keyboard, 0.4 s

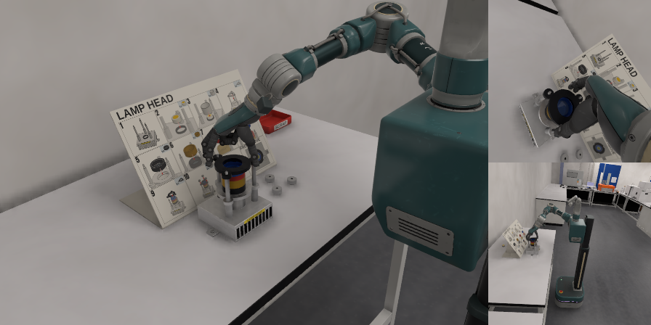R -45 480 886, 0 100 -1, -99 0 15, 92, tips 15 -7 124, 24 100 126, 6 101 125, -10 40 66, -21 39 60. Base. Camera 643, -2 48 88, 100 4 0

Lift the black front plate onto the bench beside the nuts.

> f1 s2 x16 thumb 0 4 0 index 0 -7 0 middle 0 -7 0
